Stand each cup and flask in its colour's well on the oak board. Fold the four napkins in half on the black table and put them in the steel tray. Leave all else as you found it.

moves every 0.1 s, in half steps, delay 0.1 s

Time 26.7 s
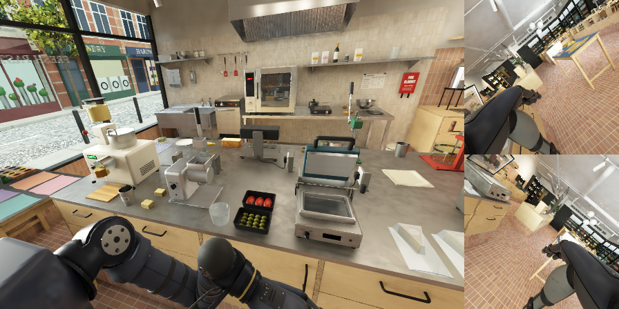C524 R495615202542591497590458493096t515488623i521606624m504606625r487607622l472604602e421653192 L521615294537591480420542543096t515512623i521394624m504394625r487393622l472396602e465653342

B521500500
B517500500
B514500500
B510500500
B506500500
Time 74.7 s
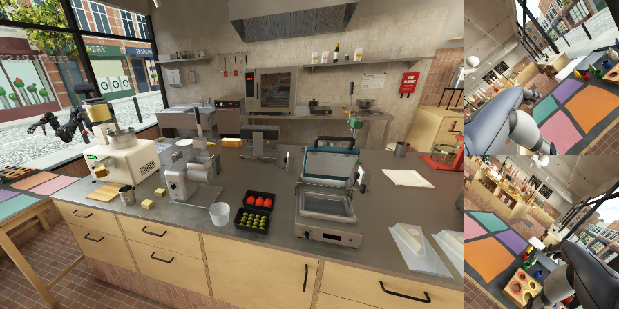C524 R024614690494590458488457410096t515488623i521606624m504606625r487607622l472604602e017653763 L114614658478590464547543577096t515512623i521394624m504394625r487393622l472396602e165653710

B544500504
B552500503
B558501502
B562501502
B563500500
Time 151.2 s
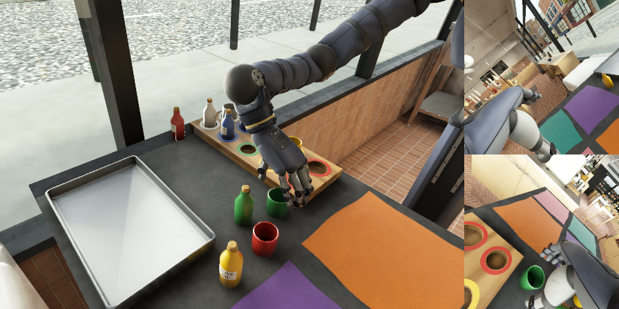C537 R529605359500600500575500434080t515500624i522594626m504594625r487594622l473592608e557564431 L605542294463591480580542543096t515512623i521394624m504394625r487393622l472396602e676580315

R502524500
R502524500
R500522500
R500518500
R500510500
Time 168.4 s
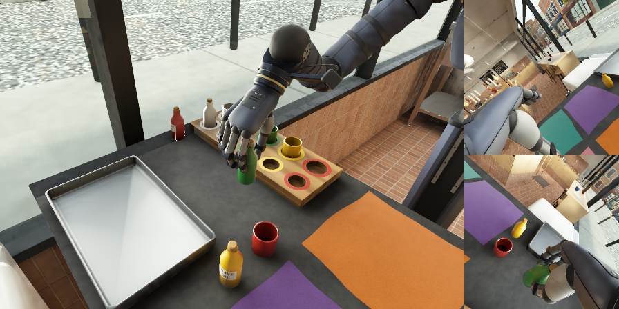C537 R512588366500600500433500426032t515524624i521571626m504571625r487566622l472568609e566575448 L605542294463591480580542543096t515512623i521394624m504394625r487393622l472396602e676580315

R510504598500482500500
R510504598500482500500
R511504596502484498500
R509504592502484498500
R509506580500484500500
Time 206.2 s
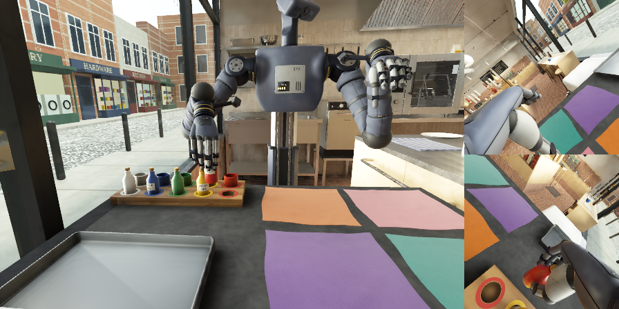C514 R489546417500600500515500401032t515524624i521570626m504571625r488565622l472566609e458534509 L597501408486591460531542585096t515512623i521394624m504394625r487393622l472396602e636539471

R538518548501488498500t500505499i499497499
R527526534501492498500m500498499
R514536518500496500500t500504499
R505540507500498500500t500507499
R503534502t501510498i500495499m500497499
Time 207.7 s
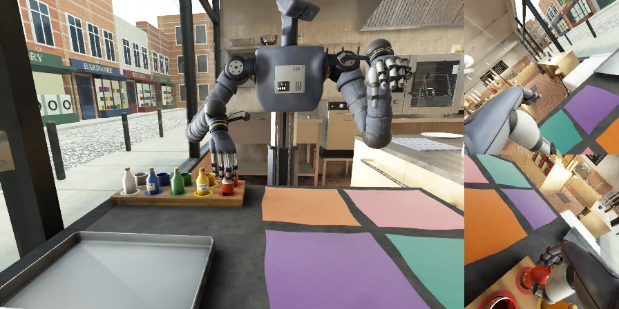C514 R497559427500600500524500403031t515524624i521570625m504571625r488565622l472566609e459537519 L597501408486591460531542585096t515512623i521394624m504394625r487393622l472396602e636539471

R499514502t500507498
R499514502
R500514500t500507499
R500512500t501510498i499494499m501496499
R500512500t501512498
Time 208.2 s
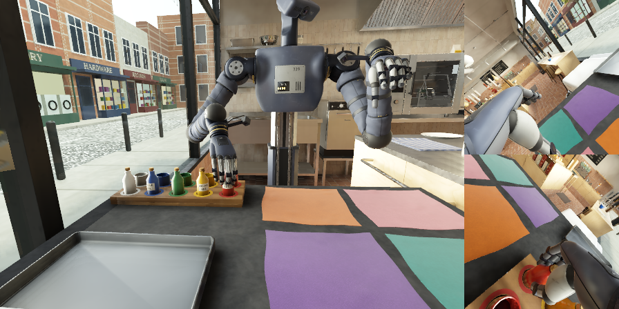C514 R497563428500600500524500403032t515523624i521570625m504571625r488565622l472566609e460538521 L597501408486591460531542585096t515512623i521394624m504394625r487393622l472396602e636539471

R500512500
hold
Rt500509498
Rt500508498
Rt500507499i500495499
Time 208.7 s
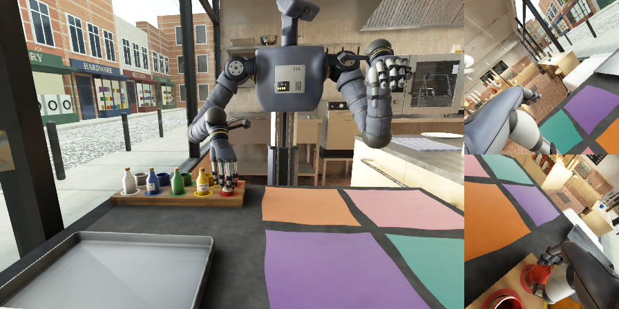C514 R497564428500600500524500403032t515524624i521570626m504571625r488565622l472566609e460538522 L597501408486591460531542585096t515512623i521394624m504394625r487393622l472396602e636539471

R500502500t500505499i500497499m500497499
Rt500502500i500499500m500499500
Rt500500499i500501500m500501500r500501500l500501500
Rt500499500i500503500m500503500r500503500l500503500
Rt500497500i500504500m500504500r500504500l500504500
Rt500496500i500505500m500505500r500505500l500505500
Rt500494500i500506500m500505500r500512500l500512500
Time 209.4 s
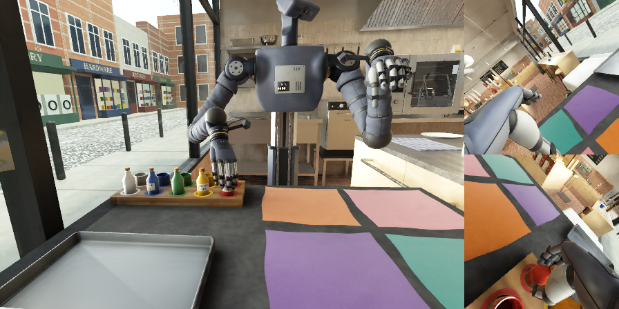C514 R497565428500600500524500403040t515520624i521574626m504576625r488569622l472571609e460538522 L597501408486591460531542585096t515512623i521394624m504394625r487393622l472396602e636539471

Rm500503500
hold
hold
hold
hold
R500490500 L499508502503500500500t500497501i500502501m500501500r500501500l500501500
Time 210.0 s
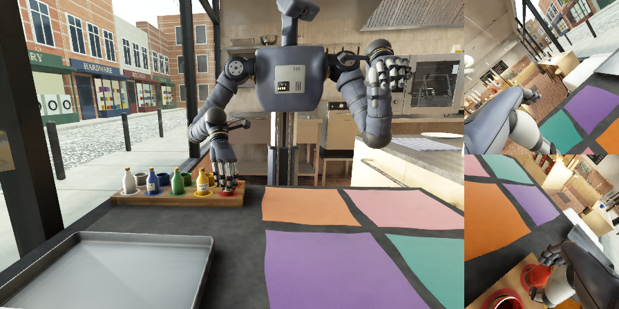C514 R497565428500600500524500403048t515516624i521579626m504578625r488579622l472581609e460538521 L597501408486591460531542585096t515512623i521394624m504394625r487393622l472396602e636539471

R500480500 L496516502504500498500t500491502i500504501m500503500r500504500l500503502
R500474500 L493528502507500498500t500498501i500501500m500501500r500504500
R500468500 L491536505508500496500t500489503i500506502m500506501r500507500l500505503
R500464500 L489548507511500496500t500498500i500504500m500503500r500503500l500501500
R500460500 L487558507515502494500t500494499i500509500m500508499r500505500l500504502
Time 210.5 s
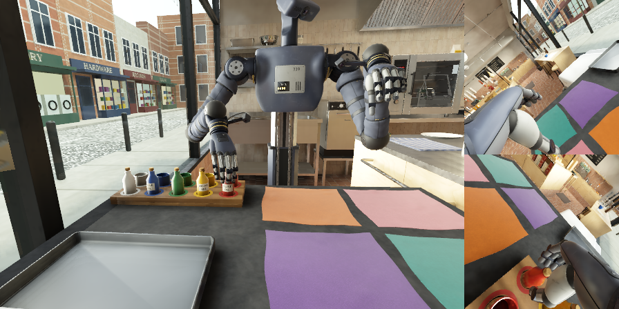C514 R497557428500600500524500403048t515516624i521579626m504578625r488579622l472581609e459537519 L595510409488594467532535588088t515503626i521400626m504399626r488400622l472401605e636542475

R502448501e497494478 L484568508518502494500t500499500i500503500m500499500r500502500l500501501
R507440501t500501500i500499500m500499500r500499500l500499500 L481574508519500492500t500495501m500501501r500503500l500501500
R532452498500506500500 L481580508519500492500t500501499i500500499m500508500r500507500l500507503
R559470493500512500500m499500500r500498500l500498500 L480582509521502493500t500495498i500509499m500511499r500512500
R580488492500514500500t500506500i500497500m500499500 L481582511521502493500t500496498i500509499m500511499r500512500l501512502
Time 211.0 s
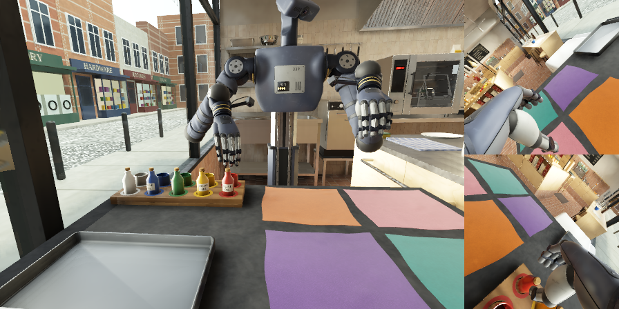C514 R503545427500600500519500402046t515516624i521578626m504578625r488578622l472580609e462537510 L590531412495599485535516593075t515498625i521408626m504408625r488410622l472408608e635546483

R591500491500516500500t500502500m500497500r500497500l500498500 L483578509519502492500t500493499i500510500m500512500r500512500l501512501
R593506492500518500500t501507499i500495499 L482572506518500494500t500489500i500512500m500512500r500511500l500511500
R586510494499518502500t500499500i500498500l500498500 L482566506515500494500t500488500i500511500m500511500r500505500l500504500
R569524496499514502500t500499500m500499500 L483560505t500490500i500505500m500505500r500504500l500503500
R549540496500508500500 L483554505503500500500t500497500i500503500m500503500
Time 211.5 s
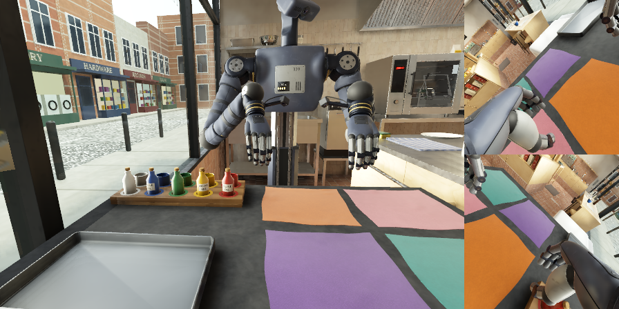C514 R527547425500600499504499400039t515520624i521574625m504575625r488575622l472577609e480543500 L585551415500600500536500593044t515484624i521424625m504425625r488423622l473422609e634549489

R527554498 L484554508t500497500
R510560500500502500500 L483554505t500494499i500505499m500502500
R502562501 L482552504t500498500i500501500m500501500
R500562500 L482550504
R500556500 L488546503m500499500
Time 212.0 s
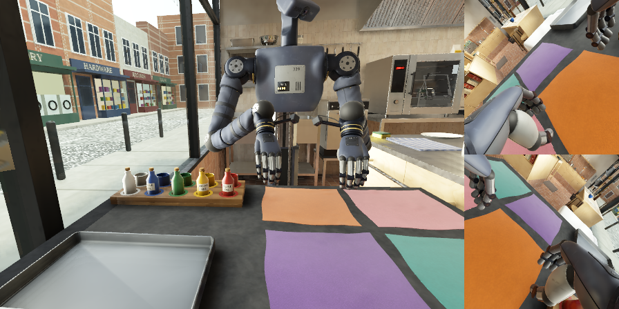C514 R530564425500600500501500400040t515520624i521574626m504574625r488575622l472577609e482546507 L580565416500600500536500593038t515480624i521427625m504426625r488425622l473423609e633551496

R500548500 L490538503i500499500e506502512
R500534500 L492526501e509500505
R499520502 L494516501
R499510502
L499502502
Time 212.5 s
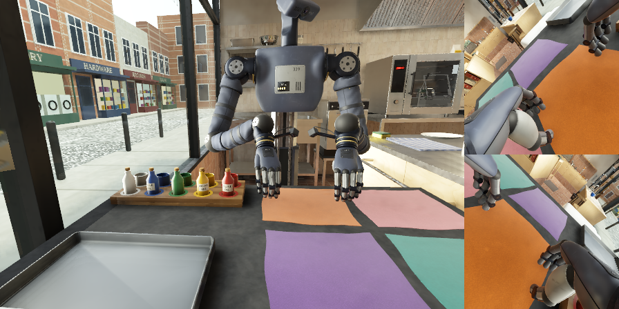C514 R530572425500600500502500400039t515520624i521574626m504574625r488575622l472577609e482547510 L579572416500600500536500593040t515480624i521426625m504425625r488425622l473423609e634551498

R500500500 L500500500
hold
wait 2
R500506500 L500508500
R500514500 L502516501
R502520501 L502518501
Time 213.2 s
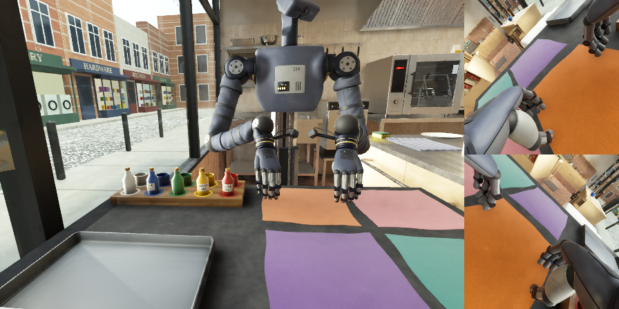C514 R530574425500600500502500400039t515520624i521574626m504574625r488575622l472577609e482548511 L579574416500600500536500593040t515480624i521426625m504425625r488425622l473423609e634551499

R503518500 L500518500498500499500
R501512498 L500514500
R498510499 L500510500
R500508500 L500506500
R500506500 L500506500
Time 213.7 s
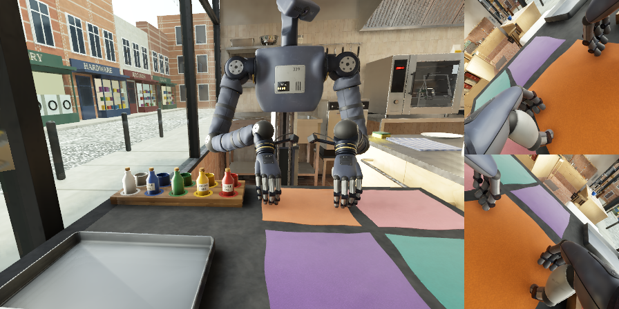C514 R530577425500600500502500400039t515520624i521574626m504574625r488575622l472577609e482548512 L579577416500600500536500593040t515480624i521426625m504425625r488425622l473423609e634552500

R500506500 L500506500
R499506502 L500506500
Ri500501500
R500506500503500500500 L500506500t500501500
Rt500499501
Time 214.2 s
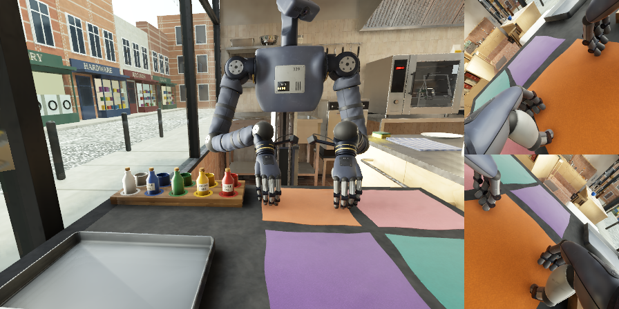C514 R531577425500600500502500400039t515520624i521574625m504574625r488575622l472577609e482548512 L579578416500600499536500593040t515480624i521426625m504425625r488425622l473423609e634552500

hold
Rr500497499l500497500 Lt500498500i500502500m500502500r500502500l500502500
Rt501510498i500494499m500497499r500493499l500494500 Lt501490498i500505499r500506500l500506500
Rt502521495i500488498m500494499 Lt502479495i500511498m500505499
Rt502525493i500486497m500493498l501496500 Lt502471492i500515497m500507498
Rt501515496m500495499r500497500l501496500 Lt501483495i500509498r500503500l500503500
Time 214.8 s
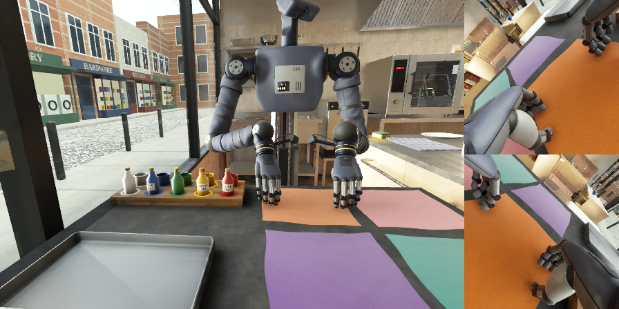C514 R531578425500600500502500400020t516534622i521568624m504570624r488569621l472571609e482548512 L579578416500600499536501593021t516466621i521434624m504427625r488430622l473428609e634552500

Rt499483504i500508501m500504501r500504500l500504500 Lt498518504i500491502m500499501r500497500l500496500
Rt498481506i500510503m500503503r500503500l500503500 Lt498522507i500490503m500499502r500498500l500498500
hold
Rt499493501 Li500495501m500500502
Rt500502500i500499500m500499500r500494500l500494500 Lt500499500i501500500m500501500r500505500l500506500
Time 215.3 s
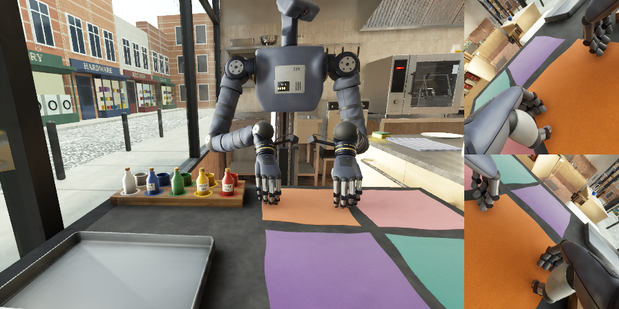C514 R531577425500600500502500400029t515526624i521570626m504570625r488571621l473573609e482548512 L579578416500600499536501593028t515473624i521431625m504429625r488429622l472427609e634552500

Rt500508498i500496499m500498499r500493500 Lt501492498i500504499m500501499r500506500
Rt501516496i500492498m500497499 Lt501484496i500509498m500503499l500505500
Rt502524492i500488497m500494498 Lt502476492i499513497m500506498
Rt502521492i499486496m500494498 Lt502479492i499514496m500506498r500501500
Rt501510497i499492498m500496499r500499500l500498500 Lt501490497i500507498r500502500l500502500
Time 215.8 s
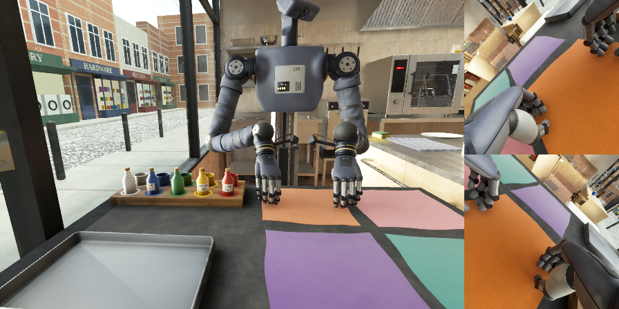C514 R531578424500600500502500400003t516545619i521561623m504566624r488564621l473567609e482548512 L579578416500600499536501593003t516454619i521441623m504433624r488435622l472433609e634552500

Rt501504499i500496499m500496499r500498500l500497500 Lt498519507i501494503m500501502r499500500l500499500
Rt499482507i501504503m500499502r500499500l500498500 Lt499513506i500496502m500498502r500503500l500502500
Rm500499502 Lt500501501i500502500m500501501r500503500l500503500
Rt499491504i500504501m500503501r500498500l500498500 Lt500503501i500497501m500499501
Rt499495501i500504501m500499501r500500501l500501500 Lt500497499i500501500m500501500r500502500l500503500
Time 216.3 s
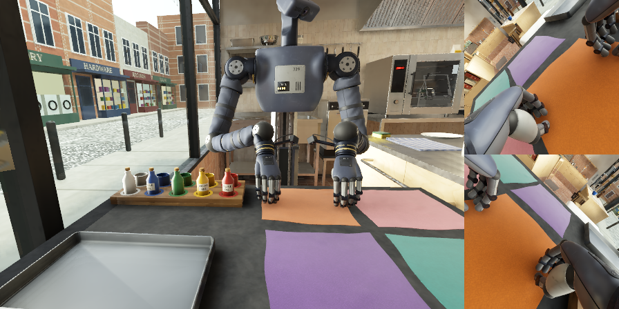C514 R531578425500600500502500400011t516535623i521560625m504563625r488563621l472564609e482548512 L579578416500600499536501593008t516460622i521441624m504435624r487438622l472436609e634552500

Rt499498501i500501501m500497501r500498500l500499500 Lt499506502i500499501m500502501r500501500l500501500
Rt500506499i500498500m500499500r500497500l500497500 Lm500503501
Rt502518494i500492498m500497499r500496500 Lm500503501
Rt503526490i499488496m500494498r500497500l500496500 Lt500498500i500501500m500501500r500502500l500502500
Rt502516493i499490496m500495498r500498500 Lt501487496i500506498m500503499r500503500
Rt499486504i500504501m500499501r500502500l500502500 Lt502479492i500510497m500505498l501502500
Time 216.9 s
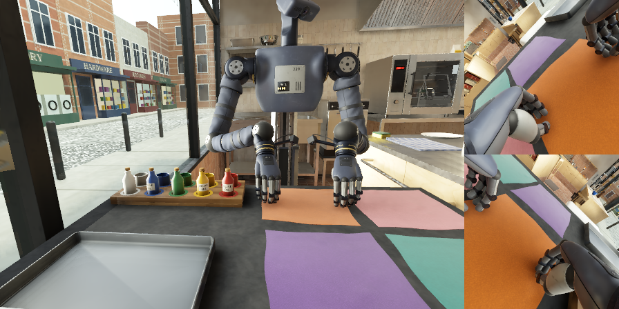C514 R531578425500600500502500400000t516549620i521557624m504559624r488558622l472560609e482548512 L579578416500600499536501593010t515464624i521441625m504437625r487441622l472439609e634552500

Rt500490505i501500501m500500502r500496500l500496500 Lt502480492i500510497m500506498l501502500
Rm500498502l500495500 Lt502485493i499509497m500506498r500501500
Rt500500501i500499501m500497501r500495500l500494500 Lt500509505i500499502m500500502r500504500l500504500
Rt500502501i500497501m500496501r500495500l500494500 Lt500508504i500501501m500501502r500505500l500505500
Rt500503500i500496500m500499500r500495500l500494500 Lt501505503i500502501m500502502r500505500l500505500
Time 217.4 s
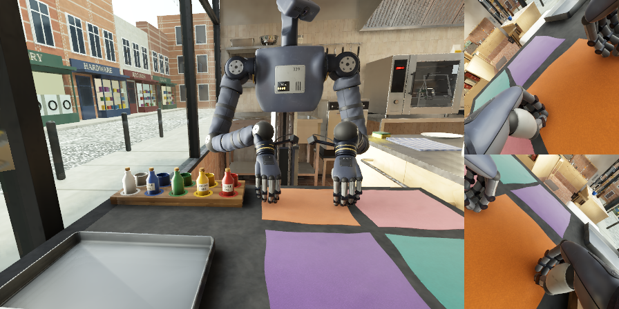C514 R531577425500600500502500400002t515540624i521556625m504557625r488554622l472554609e482548512 L579578416500600499536501593000t514456623i521444625m504442625r487445622l473443609e634552500

Rt500504501i500495500r500495500 Lt500498501i500504500m500504500r500505500l500506500
Rt500505500i500494500m500501500r500496500 Li500504500m500505500r500505500l500505500
Rt500505500i500494499 Lt500496500i500505500m500505500r500504500
Ri500495499m500499500r500500499l500501500 Lt501496500i500506499m500505500
Rt501513496i499491497m500494499r500499500l501500500 Lm500505500
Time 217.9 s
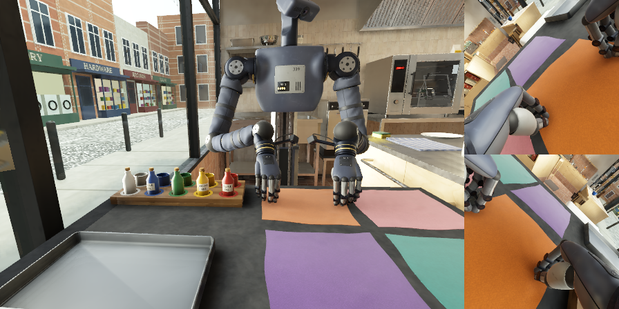C514 R531577425500600500502500400000t515544625i522552626m504557626r488547622l472549609e482548512 L579578416500600499536501593000t514457625i521448626m504447626r487452622l472450610e634552500

Rt502524490i498485494m501491497 Lm500506499
Rt504532485i497481492m501490496l500499500 Lt502489497i499507498m500503499
Ri497481492 Lt503478492i498512495m501505497
Lt504468486i498517493m501508496
Lt505468485i498518492m501508496
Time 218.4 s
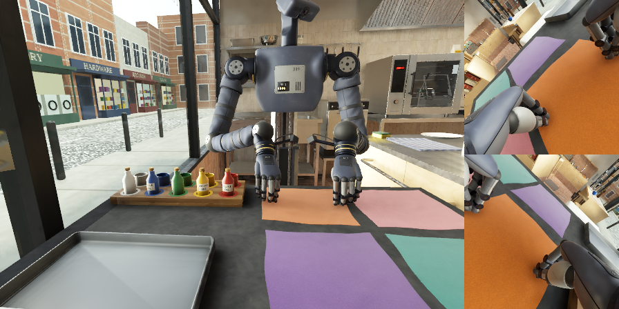C514 R531578425500600500502500400000t513548624i522550626m504552625r488546622l472549609e482548512 L579578416500600499536501593000t513455625i521449626m504449626r487453622l472451609e634552500

Li499519492
hold
hold
R500500500500500500500 L500500500500500500500
hold
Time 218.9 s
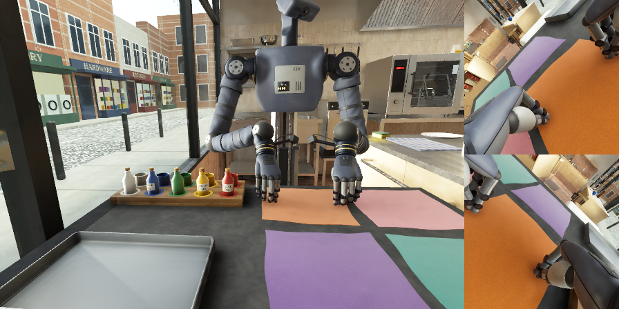C514 R531578425500600500502500400000t513548624i522550626m504552625r488546622l472549609e482548512 L579577416500600499536501593000t513453624i522450626m504448626r487453622l472451609e634552500

hold
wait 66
R498496499 L500496500502500501500
R498492499r500501500 L502492501t505471486
R500490500t504518492i498489496m500496498r500504500l500503500 L500490500502500501500t504481492i498511496m500505497r500497500l500497500
R500490500t503505497i499495498m500497499l500504500 L500490500t503494497i499505498m500503498
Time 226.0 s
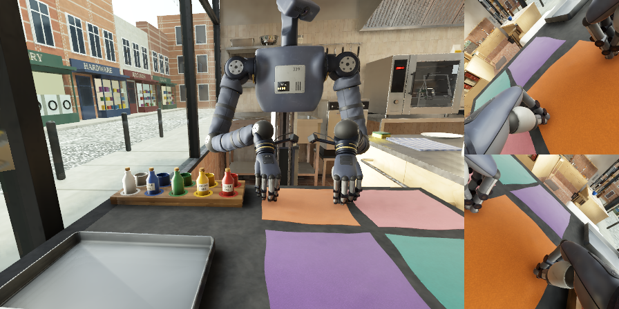C514 R531576425500600500502500400000t513548624i522550626m504553625r488548622l472549609e482548511 L579576416500600500536500593000t513453624i522449626m504448626r487452622l472450609e634552500

R500492500t502487500i500509500m500507500r500509499l500512500 L500492500t502512500i499492500m500492500r500486501l500490500
Rt502478500i501518500m500515500r500519500l500520500 Lt502520499i500482500m500485500r500483501l500482500
Rt501472500i501525500m500527502r500528501l500525500 Lt501526500i500474500m499473502r500476500l500477500
Rt500478500i500521500m500519500r500520500l500518500 Lt500521500i500480499m500482500r500485499l500485500
Rt500488500i498511499l500510499 Li499490499m501490499r500490499l500488499
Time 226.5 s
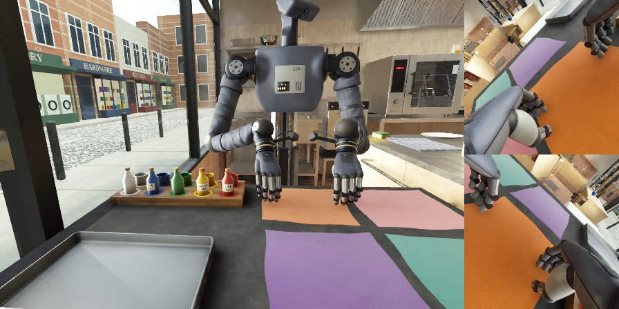C514 R531575425500600500502500400040t514520624i523574626m504576626r488576622l472577610e482548511 L579575416499600500536500593039t515479624i522425626m503425626r487427622l472426610e634551499

Lr500495499
Ri499501500r500501500 Lr500497500
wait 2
Rt500496500i500504500m500504500r500505500l501503500 Lt501504500i500496500m500496500r500496500l500497500
Rt500488500i500512500m500512500r500513500l501508500 Lt501512500i500488500m500488500r500488500l500489500
Rt500481500i500519500m500519500r500518500l500518496 Lt500520500i500481500m500480500r500482500l500484497
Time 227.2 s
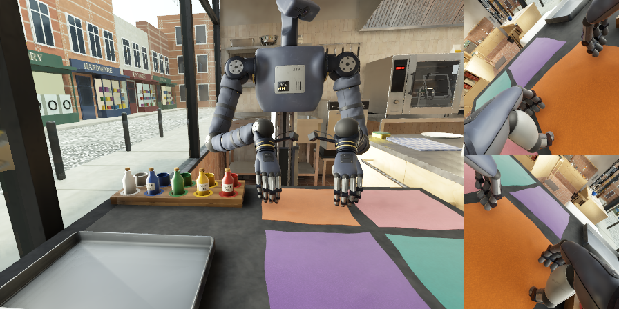C514 R531575425500600500502500400052t514513624i521581626m504581625r488581622l473583609e482548511 L579575416499600500536500593051t515486624i521420625m504420625r487419622l472417609e634551499

Rr500514500 Li500484500r500485500l500488496
Rr500508500 Ll500494497
Rl500501500
Rl500501500 Lr500499500
hold
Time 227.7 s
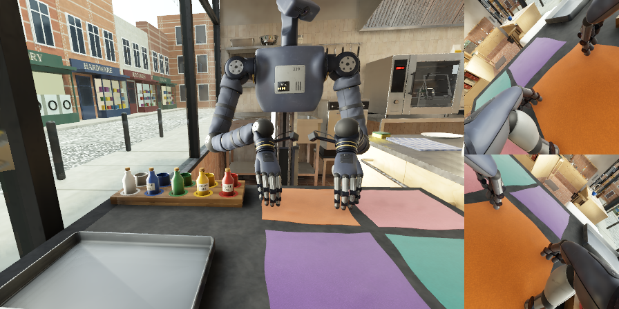C514 R531575425500600500502500400087t514496624i521598626m504598625r487598622l472599605e482548511 L579575416499600500536500593088t515505624i521402625m504402625r487402622l473405607e634551499

hold
hold
R500502500 L500502500
R499506502 L499506502
R499508502 L499508502
R500506500 L500506500
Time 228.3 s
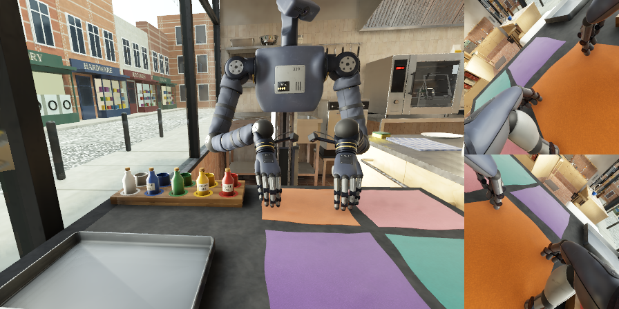C514 R530576425500600500502500400087t514496624i521598626m504598625r487599622l472599605e482548512 L579576416499600500536500593088t515505624i521402625m504402625r487402622l473405607e634552500

R500506500 L500506500
R500506500 L502506501501500498500
R500506500 L502506501
R499506502 L500506500
hold
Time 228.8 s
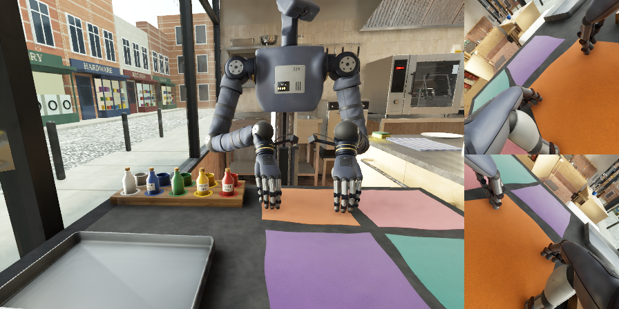C514 R530578425500600500502500400087t514496624i521598626m504598625r487599622l472599605e482548512 L579578416500600500536500593088t515505624i521402625m504402625r487402622l473405607e634552500

hold
R500504500t501499500m500500501
hold
Rt501501500m500499501r500498500l500498501 Lt500498500i500501500m500501500r500503500l500499500
Rt500508501i500497500m500498500r500494500l500495502 Li500502500m500502500r500501500l500497499
Rt500515502i500494501m500495500 Lm500502501
Rt500520501i500491501m500494500r500496500
